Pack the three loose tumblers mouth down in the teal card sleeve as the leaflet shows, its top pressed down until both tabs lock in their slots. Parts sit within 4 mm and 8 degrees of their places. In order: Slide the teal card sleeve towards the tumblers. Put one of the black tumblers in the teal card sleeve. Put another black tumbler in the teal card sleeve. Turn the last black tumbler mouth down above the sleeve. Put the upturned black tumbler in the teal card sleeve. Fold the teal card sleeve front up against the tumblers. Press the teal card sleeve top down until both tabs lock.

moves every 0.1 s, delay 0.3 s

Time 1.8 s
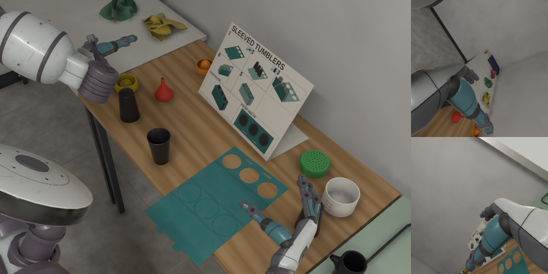C548 R543703391460491591591489539119t521486652i530630654m506630655e508807276 L434687514542514590586463465119t521513652i530370654m506370654e336629469

hold
R500497500e501496496 L500497500e501494495
R499492500e502487490 L499492499e502481487
R499485499e502478486 L499484498e503470482
R499478498e503472486 L499478498e503465480
R500473499e506469488 L499474499500500500500e502465479
R500475500500500500500e505471491 L500475501e501468482
R500479500e502475493 L500478501e502472487
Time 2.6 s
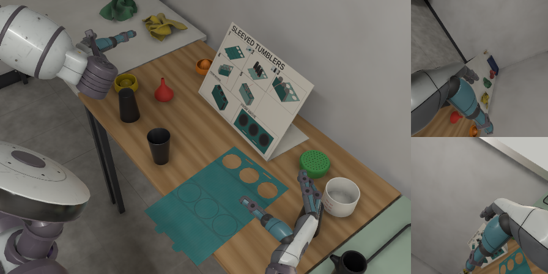C548 R543697391460491591591489539119t521486652i530630654m506630655e509802272 L434682514542513590586463465119t521513652i530370654m506370654e337622464

R501481500e500477494 L500481500e502474490
R501480500e500477495 L500481500e502474490
R500479500e501476495 L500479500e502474490
R499480500e500476495 L500479500e503474491
R500480500e500476494 L500479500e503473490
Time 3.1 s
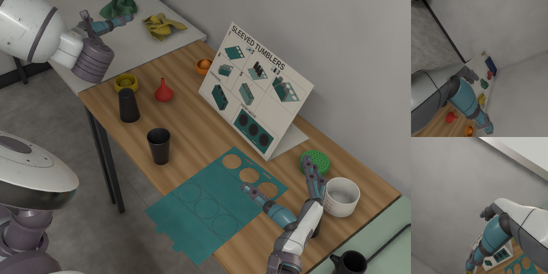C548 R543685391460491591591489539119t521486652i530630654m506630655e511787268 L433669514542513590586463465119t521513652i530370654m506370654e338605456

R500481501e500476494 L500481500e504473490
R500482501e499476493 L501481500e505473491
R501485500e496477492 L501485500e506476496
Re496483491 L501493501e506484501
R501500501
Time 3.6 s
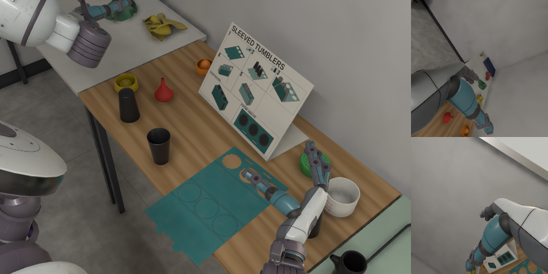C548 R542674391460491591591489539119t521486652i530630654m506630655e512773265 L433658514542513590586463465119t521513652i530370654m506370654e340591450

hold
L500499500
hold
hold
B498499501
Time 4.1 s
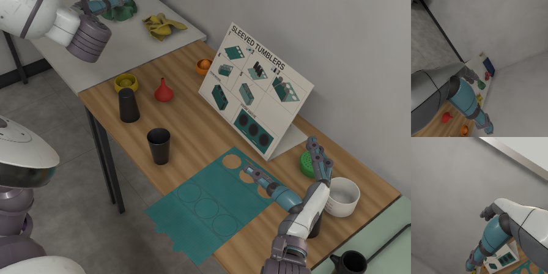C548 R543671391460491591591489539119t521486652i530630654m506630655e510767262 L434656514542513590586463465119t521513652i530370654m506370654e343584450

B490494504
B479487510
L497497495500500500500 B467480515
L496495492 B458474519
B452469521
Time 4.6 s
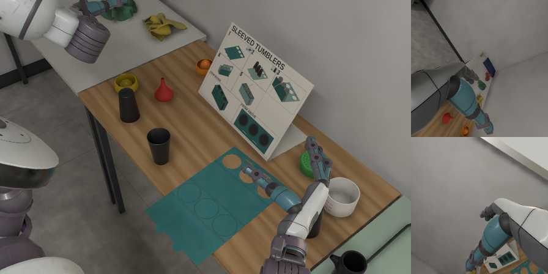C548 R542672391459491591591489540119t521486652i530630654m506630655e510767261 L432656513542514590586463466119t521513652i530370654m506370654e341584448

B449467523
B449467524
B451469523
B457473520
B465478516
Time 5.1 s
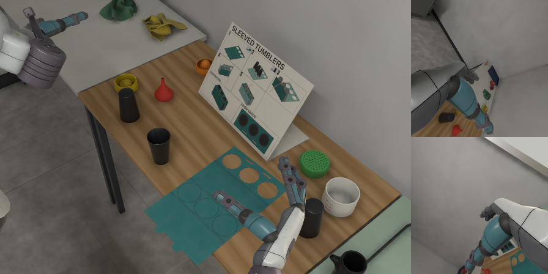C548 R526671374452491587588489547119t521486652i530630654m506630655e505767244 L407655487535513593589463472119t521513652i530370654m506370654e324584419

B474484512
B486491507
hold
hold
hold
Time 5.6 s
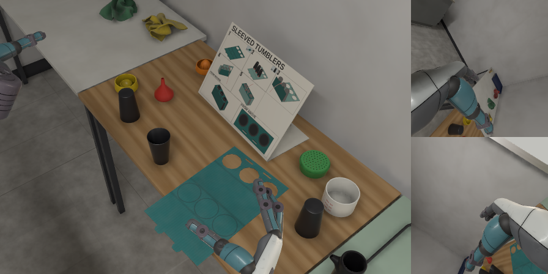C548 R514670360447490584585488552119t521486652i530630654m506630655e502767229 L388655465529513595590463478119t521513652i530370654m506370654e308584390

hold
hold
hold
hold
hold
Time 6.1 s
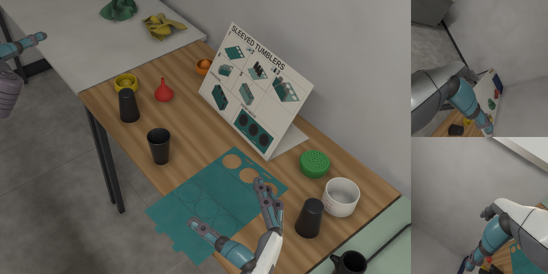C548 R515671362447491584585489552119t521486652i530630654m506630655e502767229 L389656467528514595590463478119t521513652i530370654m506370654e308584389

hold
hold
hold
L500500500500500499500
L500500502500499497500
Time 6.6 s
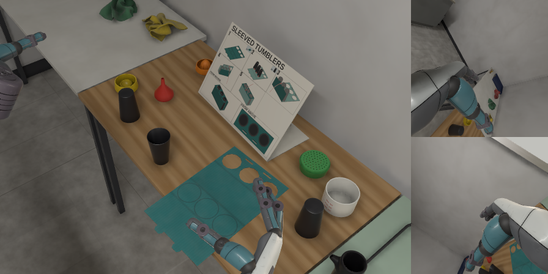C548 R515671361447491584585489552119t521486652i530630654m506630655e502766228 L389655467528514595590463478119t521513652i530370654m506370654e308584389

L499500504500499495500
L499500505501499493500
L498500506501498490500
L498501507501497488500e494505505
L498501508501497486500e493506505
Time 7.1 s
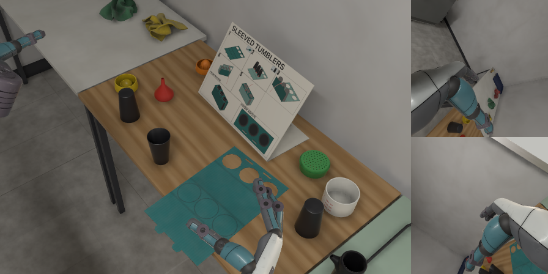C548 R515671361447491584585489552119t521486652i530630654m506630655e502766228 L388655467528512595589458479119t521513652i530370654m506370654e307585390

L498501509501496484500e490509508
L497502511501495482500e489511510
L496503513501495480500e488512510
L495503514500494478500e486514511
L495504514500493477500e485515512
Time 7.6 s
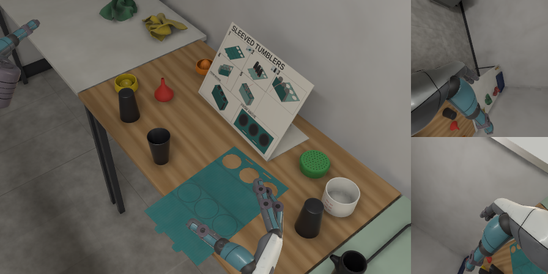C548 R515671361447491584585489552119t521486652i530630654m506630655e502766228 L387655472523502597576437483119t521514652i530370654m506370654e303588393

L495506514500492475500e485517513
L494507516500491474500e484519513
L494508517500491472500e484521513
L494509517500490471500e483522514
L494511517499488470500e484524515
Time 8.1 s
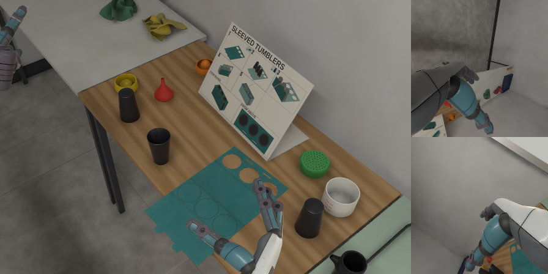C548 R515671361447491584585489552119t521486652i530630654m506630655e502766228 L383657480509494599543410491119t521514652i530370654m506370654e295596400

L494513518498487469500e484526515
L495515518498487468500e483527514
L496517518497486467500e483528514
L497519518496485467500e484531515
L498520518496485467500e485532515
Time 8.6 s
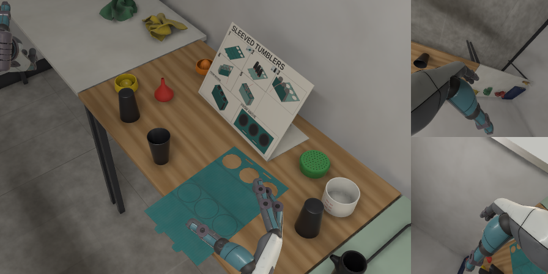C548 R515671361447491584585489552119t521486652i530630654m506630655e502767228 L379663489482497598489401495119t521514652i530370654m506370654e287609407

L499521518495484466500e485533514
L501522518494483466500e486534514
L503523517493483466500e487536513
L504523517493482466500e488536512
L506523516492482466500e489538512
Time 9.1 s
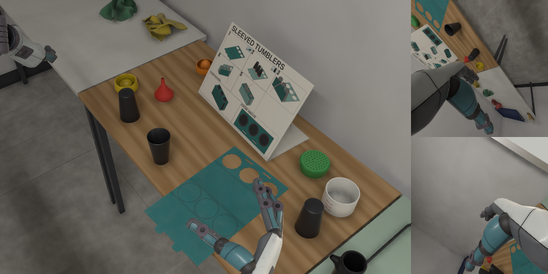C548 R515671361447491584585489552119t521486652i530630654m506630655e502766228 L377675499459524588433427489119t521514652i530370654m506370654e279625415

L507524516491482467500e490537511
L509524516490482467500e492539511
L510522516490482468500e492540510
L511521516489482469500e494538509
L512520515489482469500e497538509
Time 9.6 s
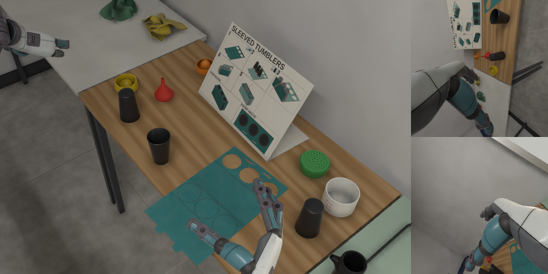C548 R515671361447491584585489552119t521486652i530630654m506630655e502766228 L380690507459564566409476467119t521514652i530370654m506370654e273644422

L513520514488482470500e497539508
L513519515488483471500e498538507
L512518515488484472500e498537505
L512516514488484474500e500536505
L512516514488484475500e501535504
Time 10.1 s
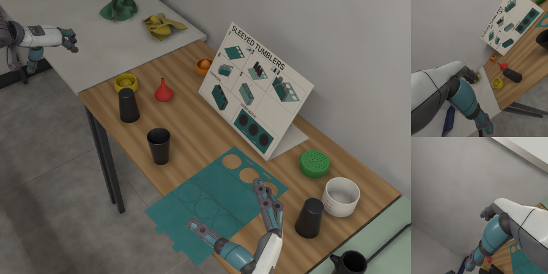C548 R515671361447491584585489552119t521486652i530630654m506630655e502766228 L387702514488592538425516436119t521514652i530370654m506370654e271664427

L512515514488485476500e503532505
L512513514488486477500e504530503
L510513513488487479500e504527503
L509512513489488480500e504526502
L509512511489488481500e505525502
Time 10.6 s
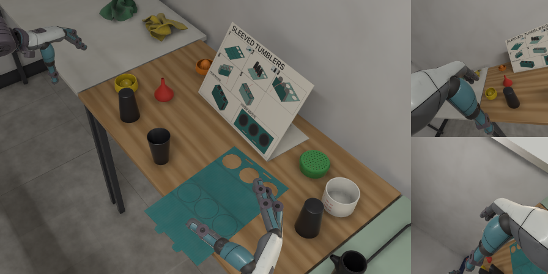C548 R515671361447491584585489552119t521486652i530630654m506630655e502767228 L395711521526595517459527413119t521514652i530370654m506370654e271682430

L508509511490489483500e504521501
L507510510491490485500e503520500
L506510509492491486500e504520500
L505509507492492487500e504517500
L504507507493493489500e502514499
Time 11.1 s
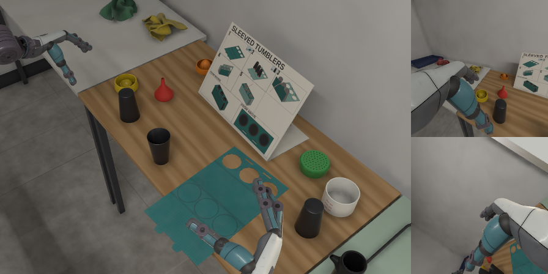C548 R515671361447491584585489552119t521486652i530630654m506630655e502766228 L401716527556582507488517402119t521514652i530370654m506370654e274696431

L503506506494495491500e503512500
L503505505495496493500e503510500
L503504504496496494500e502507500
L502504502497497495500
L501502501498498497500
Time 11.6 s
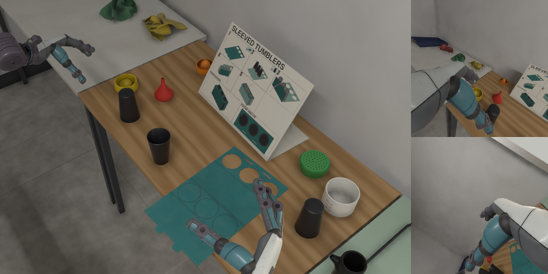C548 R515671361447491584585489552119t521486652i530630654m506630655e502767228 L404720531572569505503504400119t521514652i530370654m506370654e276705431

L500500501
hold
hold
R500502501 L501502500
R499510508497502499500t500503501i500497501m500496500 L506512500t500497501i500503501m500504500
R498520517494505499500t500507501i500493501m500493500 L511524501t500493501i500507501m500507500
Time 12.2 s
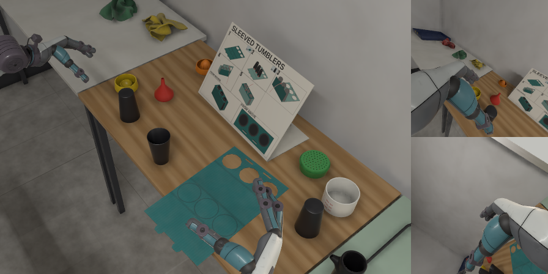C548 R515671361447491584585489552119t521486652i530630654m506630655e502767228 L405720532576565505507500400119t521514652i530370654m506370654e276708431

R496529525491507498500t500510501i500490501m500490500 L517537502t500490501i500510501m500510500
R495536531489509498500t500511500i500490500m500489500 L521543502t500489500i500510500m500511500
R495539533488509498500t500510500i500491500m500489500 L522544501t500490500i500509500m500511500
R495539534487509497500t500510500i500490500m500489500 L520541501t500490500i500510500m500511500
R495540534487510497500t500506500i500496500m500495500 L516533501501500500500t500494500i500504500m500505500
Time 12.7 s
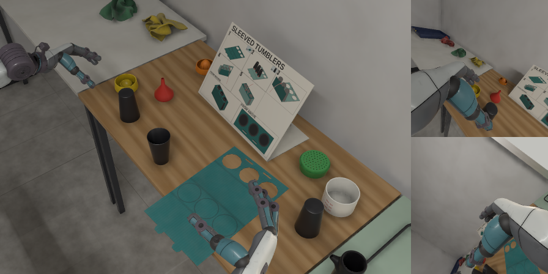C548 R514679368452499588587491548108t522494653i530622655m506623654e502769232 L409730532576565505507500400108t522506653i530378655m506377654e281716432

R495540534487510497500t500504500i500497500m500496500 L511523500t500495500i500503500m500504500
R494540534487510497500t500502500i500500499m500499500 L505511500i500500499m500501500
R494539534487510497500t500508500i500496500m500497500 L501503500t500492500i500504500m500503500
R494540534487510498500t500501500i500499500m500499500 Lt500499500i500501500m500501500
R494541535487510498500i500499500 Li500501500
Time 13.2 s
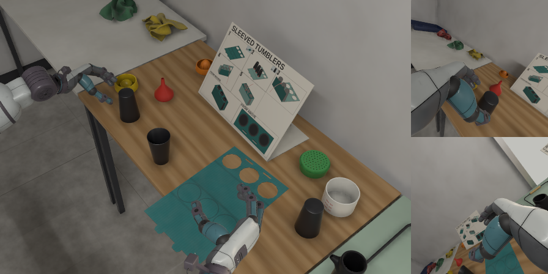C548 R512702386468521592594496533084t522506653i530610655m506610654e498776248 L419750533576565505506500400083t522494653i530390655m506390654e290732432

R494540536487509497500
R495540536487509497500e489505536 Lt500502500
R495541535487510497500e488504536 L500500500
R495540535488510497500e487503538
R494541536488510498500e486502539
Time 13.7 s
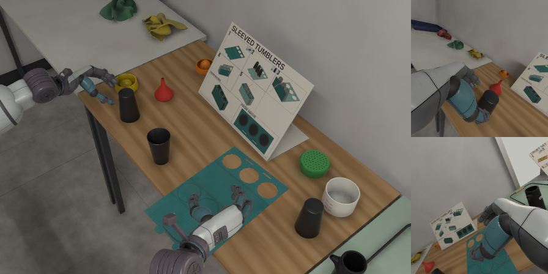C548 R509725405486544589599497517079t521508653i530608654m506608654e491782268 L419750533576565505507500400078t522491653i530392654m506392654e290733431

R494541536487510498500e486500539
R494541537487509497500e496492537
R495540535488509497500e504487534
R497538528490508498500e500491529
R497535521492506499500e492497521
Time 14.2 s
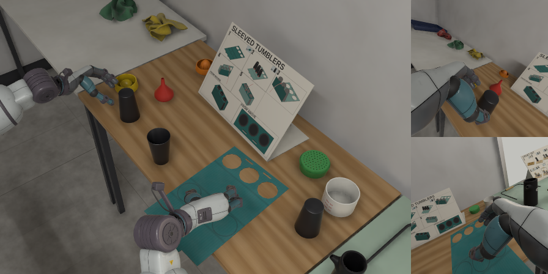C548 R507748424504563577600493500080t521508653i530608654m506608654e483783288 L419750533576565505507500400079t521492653i530392654m506392654e290732431

R498529512e492502509
R499523504e494504498
R500514499499500500500
hold
R500500500500500500500
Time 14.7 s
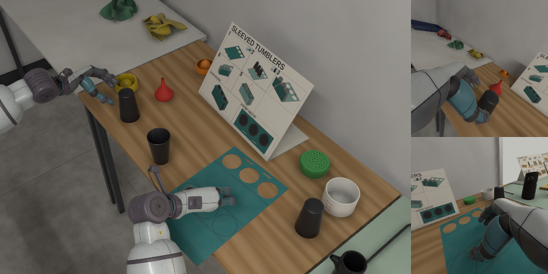C548 R505768437516574565599489489080t521508653i530608654m506608654e481780301 L419750533576565505507500400079t521492653i530392654m506392654e290732431

hold
hold
hold
R501501500
R502508500
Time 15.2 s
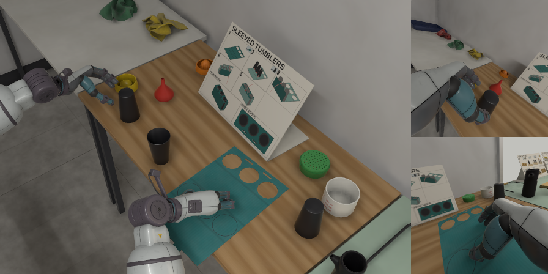C548 R505772437516575564599488489080t521508653i530608654m506608654e481781300 L419750533576565505507500400079t521492653i530392654m506392654e290732431

R503514500
R503515500
R503512500
R502508500
R501506500
R501504501t497500500
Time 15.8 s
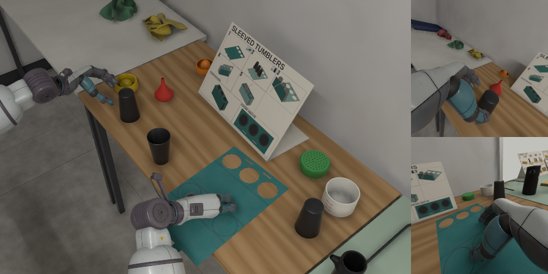C548 R506777437516575564599488489080t521508653i530608654m506608654e480782298 L419750533576565505507500400079t521492653i530392654m506392654e290732431

hold
Rt496500500
R502503500t496500500
R506503493t495500500
R512503485
R516503478500500499500t494501500
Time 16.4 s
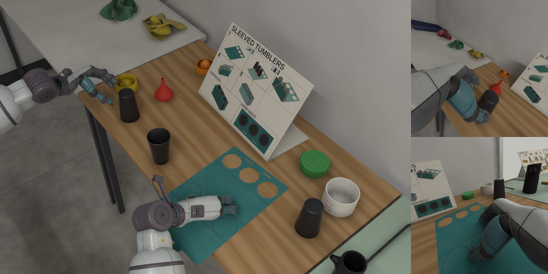C548 R506778437515575565599489489080t524508653i530608654m506608654e479783298 L419750533576565505507500400079t521492653i530392654m506392654e290732431

R518503475
R516503478t493502499
R512503484
R506503492
Rt493502500
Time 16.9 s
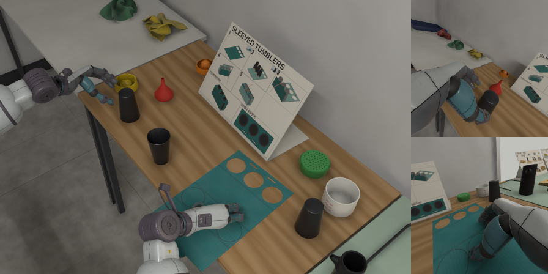C548 R512778428515574565599489489081t524507654i530608654m506608654e482784289 L419750533576565505507500400079t521492653i530392654m506392654e290732431

hold
Rt493502500
R501501500 L502502501t500498500i500502500m500502500
R502491499e506496502 L508508503m500501500
R504479498t494502499e510492504 L516515504499500500500t500492500i500505500m500503500
R514471493500500500500t501500500e515490500 L521519504t500499500i500501500m500501500
